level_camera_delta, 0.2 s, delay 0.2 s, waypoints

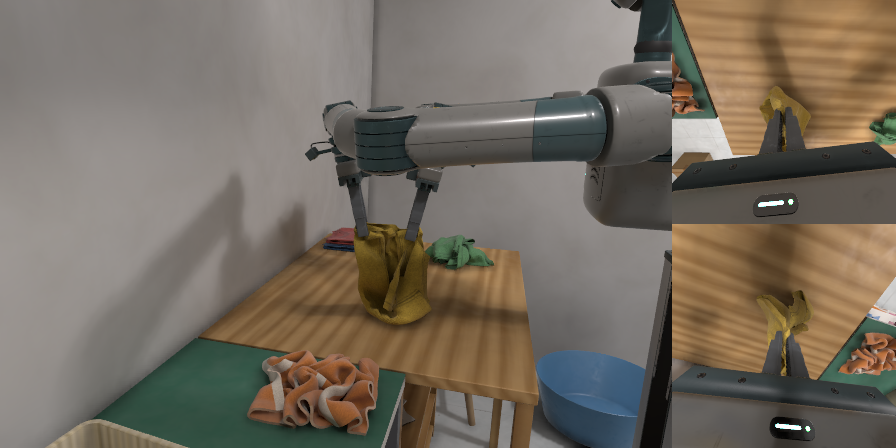R 175 298 1111, -21 98 5, -15 1 -99, 8. L 67 296 1134, 21 98 -4, 14 1 99, 7. Base. Camera 1254, 0 24 97, 100 -1 0

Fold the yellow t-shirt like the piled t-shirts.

R504458538499489500495 L503457527499495501501 B500500500
